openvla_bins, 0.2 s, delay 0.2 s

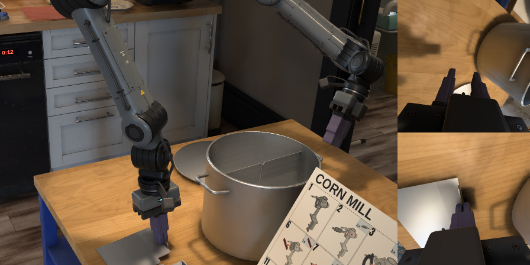R -86 232 1250, 7 90 42, 84 -28 47, 2. L 350 20 1453, -40 91 6, -62 -23 -75, 31. Base. Camera 805, 6 -89 -45

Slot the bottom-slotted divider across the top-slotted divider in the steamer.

130 112 120 129 129 130 1 121 126 121 118 147 128 85 128 128 128
